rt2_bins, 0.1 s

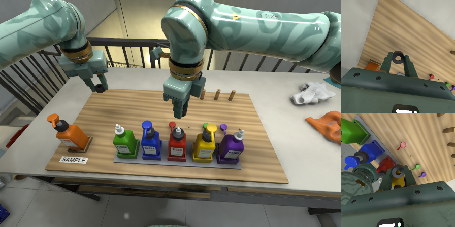R 445 -18 176, 1 0 -100, 89 -45 1, 31. L 557 264 158, 13 4 -99, 25 -97 0, 31. Base. Head 2 50. Camera 189 3 464, 64 2 -77, 4 -100 0

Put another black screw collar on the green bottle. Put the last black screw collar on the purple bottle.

0 120 110 137 128 128 158 203 113 117 136 128 128 128 204 128 128 128 128 128
